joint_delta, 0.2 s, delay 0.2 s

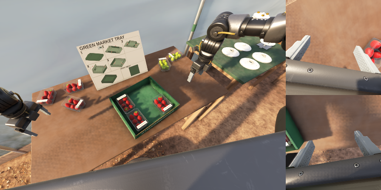R joints 104 46 -119 89 -71 10 -73, 547 -410 162, 0 0 -100, 42 -91 0, 91. L joints 101 64 -120 114 -70 -4 31, 420 444 116, 0 1 -100, 96 -29 0, 99. Torso joints 826. Base. Camera 119 -12 661, 57 -10 -82, -18 -98 0

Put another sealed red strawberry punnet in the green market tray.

R503507501511499496503500 L502503501508498498505500 B564496429
